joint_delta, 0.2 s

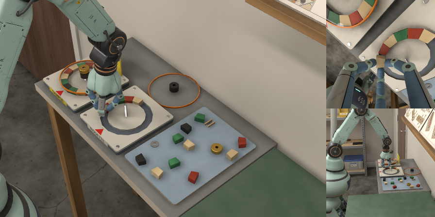R joints -15 24 118 9 35 78, 374 137 52, -10 10 -99, 34 -93 -13, 16, tips 0 -19 146, 15 9 146, -9 6 143. Torso joints 289. Base. Camera -82 -757 1002, 43 58 -69, 80 -60 -1

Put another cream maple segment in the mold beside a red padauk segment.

R501505504502488496485t500504498i496495498m501500500
